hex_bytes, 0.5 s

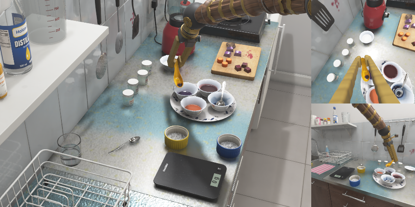R 104 944 1640, -17 86 47, 97 6 23, 13. Camera 1951, 1 58 82, 100 -2 0

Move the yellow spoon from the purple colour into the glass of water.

5B73965468EF9396F5FF9
